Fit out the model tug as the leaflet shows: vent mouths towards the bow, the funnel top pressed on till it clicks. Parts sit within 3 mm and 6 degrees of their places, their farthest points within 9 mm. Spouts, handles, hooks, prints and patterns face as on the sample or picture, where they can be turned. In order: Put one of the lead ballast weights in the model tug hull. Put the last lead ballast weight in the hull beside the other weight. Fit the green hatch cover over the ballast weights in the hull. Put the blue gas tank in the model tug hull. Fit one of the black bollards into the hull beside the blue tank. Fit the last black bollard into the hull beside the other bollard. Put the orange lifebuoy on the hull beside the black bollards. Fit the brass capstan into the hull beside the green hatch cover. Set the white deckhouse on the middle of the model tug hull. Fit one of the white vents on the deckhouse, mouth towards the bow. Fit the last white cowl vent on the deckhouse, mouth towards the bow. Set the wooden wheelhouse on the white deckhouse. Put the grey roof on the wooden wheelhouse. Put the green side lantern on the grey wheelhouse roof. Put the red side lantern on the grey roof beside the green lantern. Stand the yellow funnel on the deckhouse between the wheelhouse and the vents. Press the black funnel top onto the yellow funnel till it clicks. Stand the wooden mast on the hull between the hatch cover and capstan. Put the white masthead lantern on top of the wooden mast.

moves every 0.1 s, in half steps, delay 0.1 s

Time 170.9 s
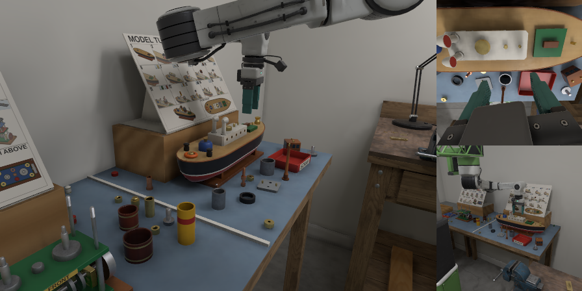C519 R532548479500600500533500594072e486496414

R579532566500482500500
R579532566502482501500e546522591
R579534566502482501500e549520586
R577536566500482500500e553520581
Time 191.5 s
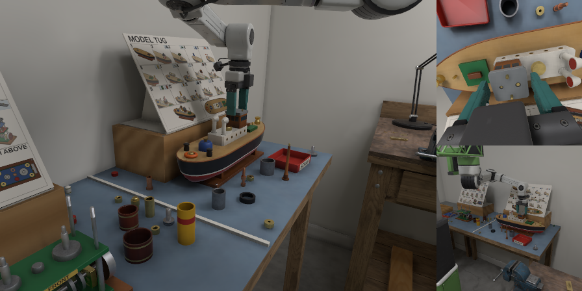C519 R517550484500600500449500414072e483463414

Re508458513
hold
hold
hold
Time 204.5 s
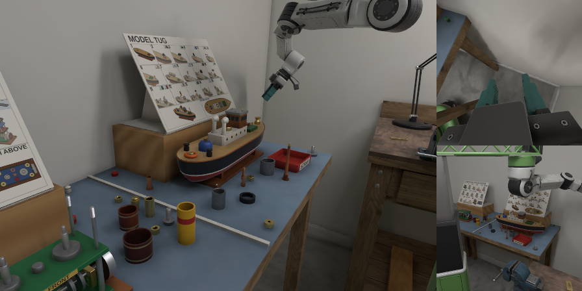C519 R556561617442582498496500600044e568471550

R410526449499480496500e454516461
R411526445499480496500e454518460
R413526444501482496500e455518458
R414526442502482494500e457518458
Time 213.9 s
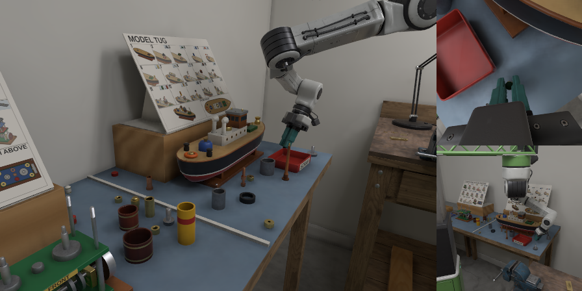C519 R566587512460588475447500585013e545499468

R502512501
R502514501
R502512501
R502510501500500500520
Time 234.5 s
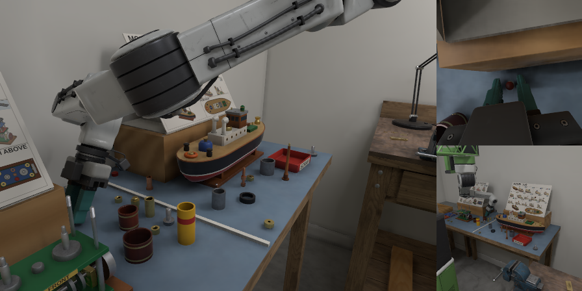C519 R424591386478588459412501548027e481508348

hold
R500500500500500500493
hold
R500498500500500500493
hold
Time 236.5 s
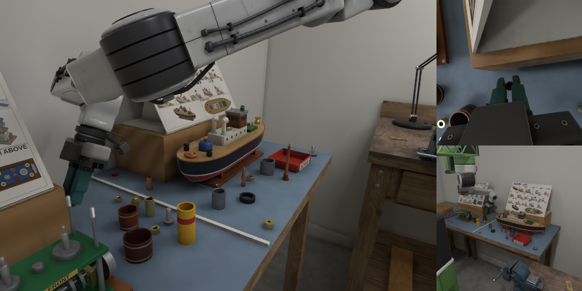C519 R425575388476588460414500551013e479498342

R540412545500520500500e491458491
R551426557500526500500e489464501
R560440568500532500500e485468512
R566452575498536499500
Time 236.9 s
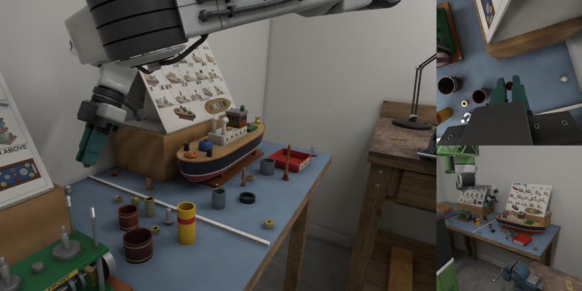C519 R434557398469588465424499564013e477490342

R567456577498536499500
R566458579500536500500e477464539
R568460580500536500500e472446547
R570462580501536498500e474456553
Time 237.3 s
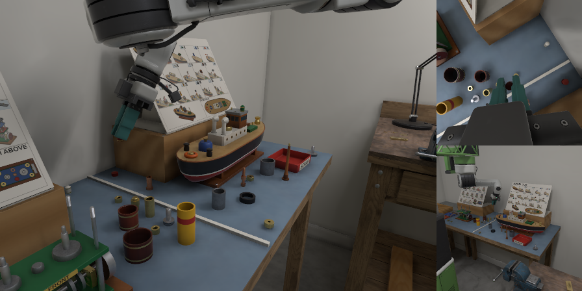C519 R448548414461588473443500582013e472482350

R570466582501536498500e477472556
R570470582500536500500e477460570
R572472583500538500500e480456580
R573476583500538500500e484470581
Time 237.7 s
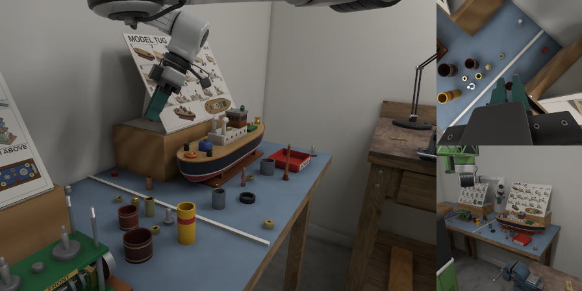C519 R463541432455588484467500594013e467474364

R573480583501538498500e490488581
R575484584501536498500e494496587
R575488584500536500500e498502590
R575492586500538500500e501500591
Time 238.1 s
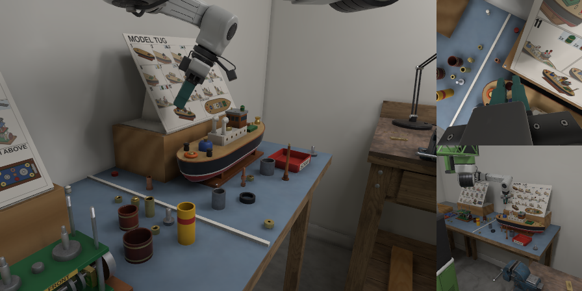C519 R478537449453588497494500600013e466473382

R575494586500538500500e507500593
R577496587500536500500e511500594
R577500585502536501500e518502592
R577502585502536501500e521500589
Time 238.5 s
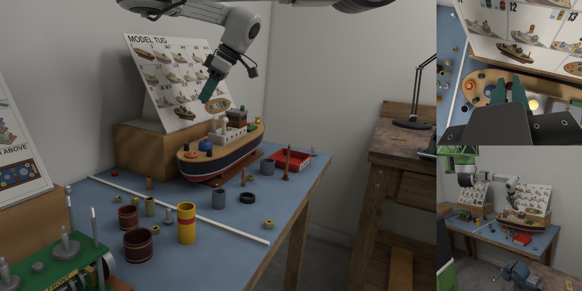C519 R494536468454588509521500598013e468473403

R574506582500536500500
R565512572500532500500
R551518555501524498500
R533518534501516498500
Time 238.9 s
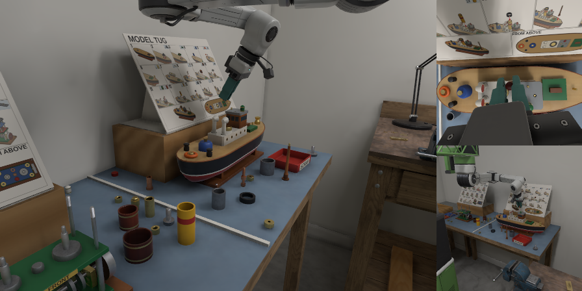C519 R509538484457588520544500590013e473475418

R515518518e508508515
R504512506e504498508
Re501496503
hold
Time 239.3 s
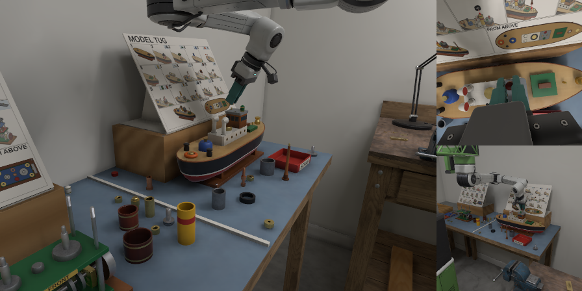C519 R512541487459588523548500588013e475475420

hold
hold
R502506501
R502512501
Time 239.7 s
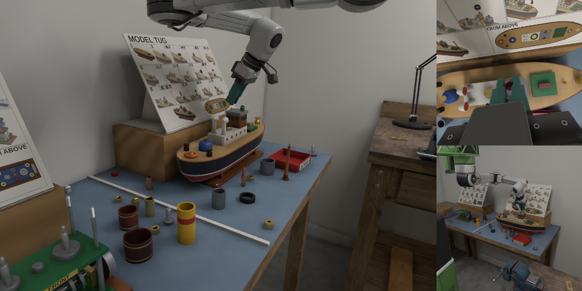C519 R512542487459588522548500588013e475476420

R500514500
R500512500
hold
hold
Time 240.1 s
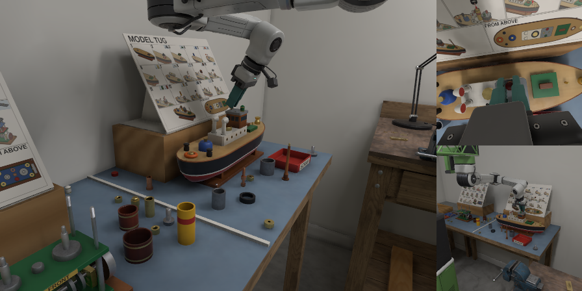C519 R512544487459588522548500588013e475477420

hold
R500504500
R500508500
R500510500
R500508500
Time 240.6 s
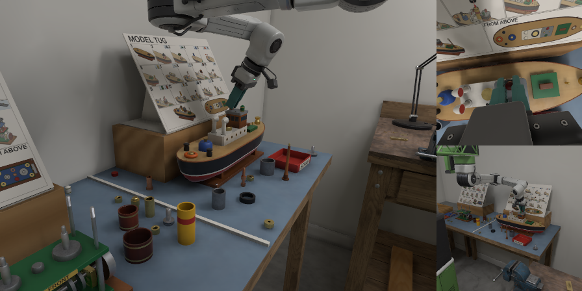C519 R512545487459588523548500588013e475478420

R500506500
R500506500500500500513
hold
hold
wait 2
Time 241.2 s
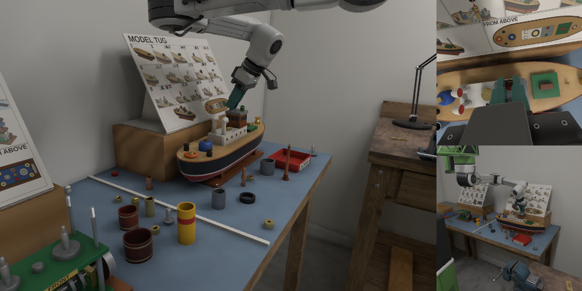C519 R512546487459588523548500588020e475478420

hold
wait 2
R501490498
R499476497
R498452493
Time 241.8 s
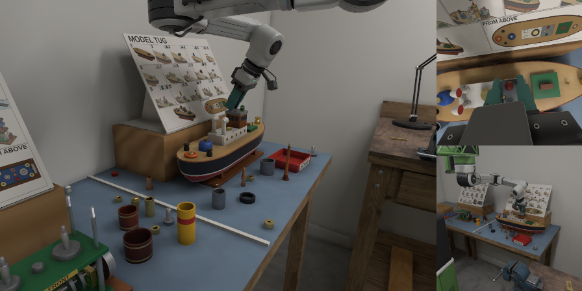C519 R512545487459588523548500588026e475478420

R496438482499500497530e492460485
R488448448496498494500
R480470413494496492500
R476498395493496489500e468502399
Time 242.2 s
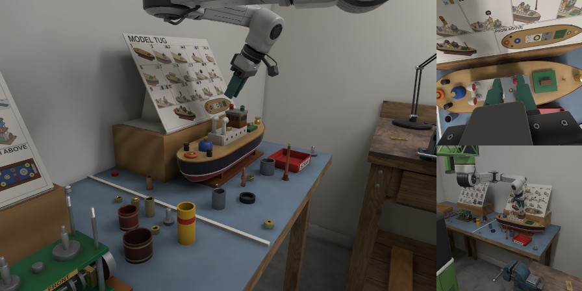C519 R510534479461590521547500588029e470472410

R477520391494494487500e470508387
R475534391494494487500e480516382
R475536391494494487500e487520374
R477534391494496487500e497516368
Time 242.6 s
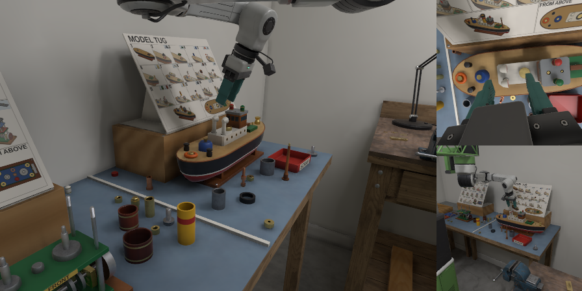C519 R505539457468594516544500590056e466475385

R477534391494496487500e507512363
R475534391494494487500e519504361
R475534391492494487500
R477534391492496487500
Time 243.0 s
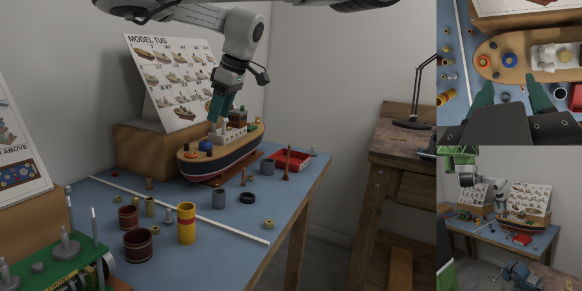C519 R500546434477597511540500591056e469476356

R477534391494496487500e562526350
R475532391496494488500e583538351
R475532393494494487500e592536362
R475534393494494487500e595514380
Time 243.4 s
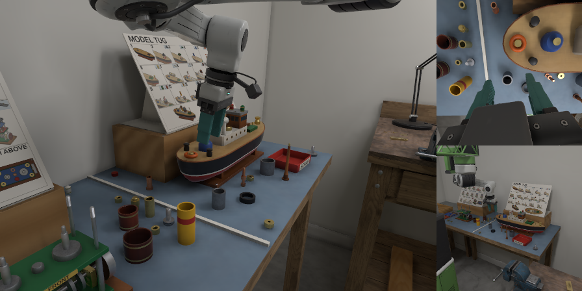C519 R495553411486599506537500593056e485482325

R477536391494494487500e603520393
R477534391496496488500e604512408
R477536398496496488500
R479538411495496490500
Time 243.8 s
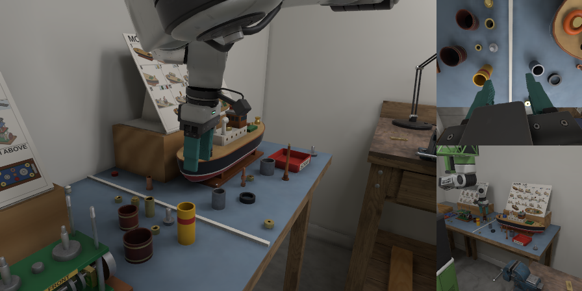C519 R490561388495600502534500594056e506484306

R485540432496496492500
R491534457497498495500
R497524478
R498512493
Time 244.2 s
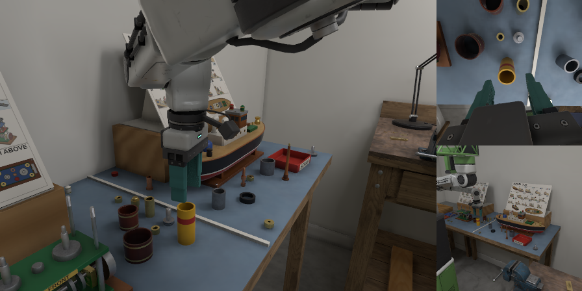C519 R487568376500600500532500595056e513484301

hold
hold
hold
R500500500
R500502500
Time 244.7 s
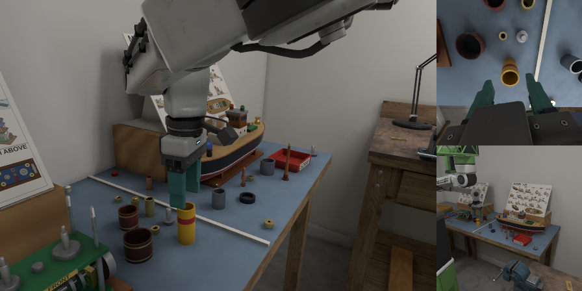C519 R487569375500600500532500595056e513484301

R502508501
R501518503
R501532503
R500542500
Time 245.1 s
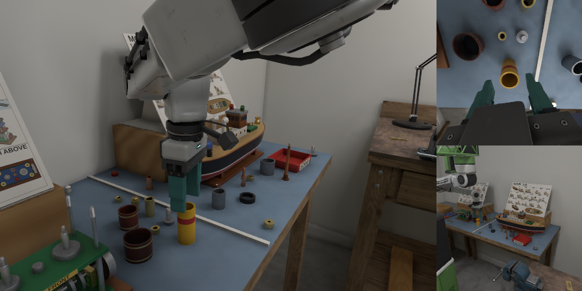C519 R487573375500600500532500595056e513487302

R500536500
R500524500
R500512500
hold
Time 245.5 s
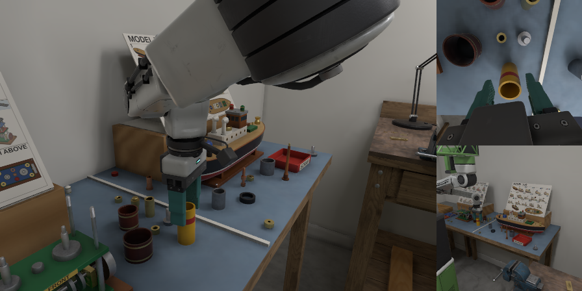C519 R487579375500600500532500595056e514491303

hold
R502500501500500500493
hold
R500498500500500500493
hold
R500500500500500500493
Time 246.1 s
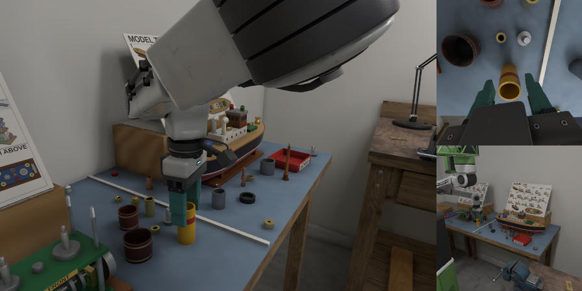C519 R487579375500600500532500595049e514491303

R500500500500500500493
hold
R500498500500500500493
R502500501500500500493
R502500501500500500493e496494501
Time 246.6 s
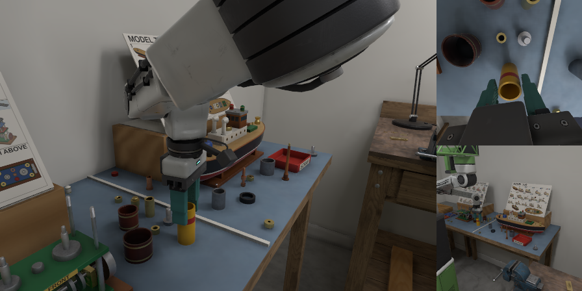C519 R487579375500600500532500595040e514491303

R500500500500500500493
R500498500500500500493
hold
R500500500500498500493
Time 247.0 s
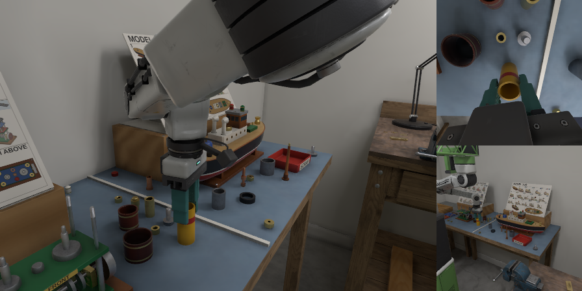C519 R487579375500600500532500595035e513490303

hold
hold
R500488500
R501476503
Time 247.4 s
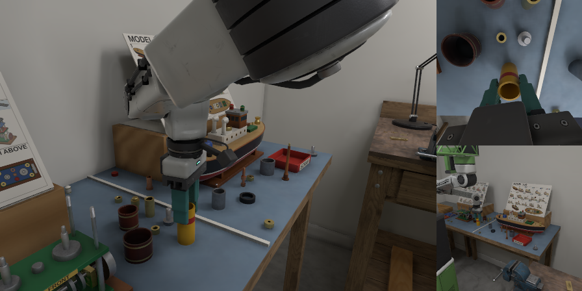C519 R487579375500600500532500595035e513490303

R504460518
R510448539
R515440564500498500500
R520436580500496500500
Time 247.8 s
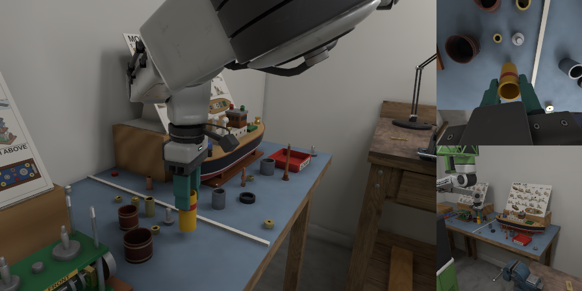C519 R489570381500600500531500595035e508488306

R521438589500494500500e422500563
R522438594500494500500
R522438594500496500500
R522440594500496500500
